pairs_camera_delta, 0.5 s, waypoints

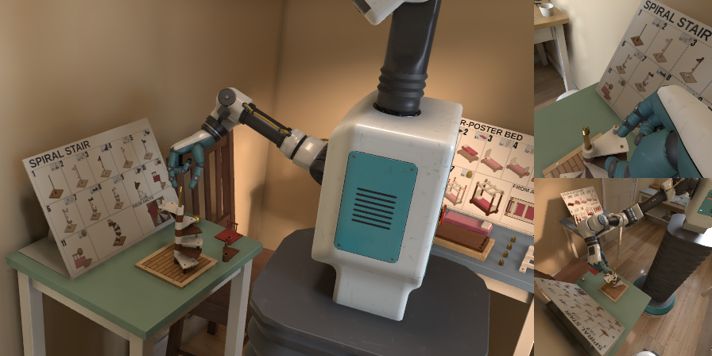R -205 12 1493, -8 99 -7, -99 -8 -6, 14, tips 15 26 124, 15 67 126, 7 43 74, -10 40 66, -21 39 60. Base. Camera 872, 10 -90 -42

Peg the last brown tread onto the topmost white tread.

position x=+39 y=+26 z=+17 rotation rx=-2.9 ry=+29.9 rz=+13.8 grip=+1 thumb thumb_x=+0 thumb_y=+0 thumb_z=+0 index index_x=+0 index_y=+0 index_z=+0 middle middle_x=+0 middle_y=+0 middle_z=-1 ring ring_x=+0 ring_y=-1 ring_z=-1 little little_x=+0 little_y=+0 little_z=+0 | base forward=+0 left=+0 turn_left=+0.0
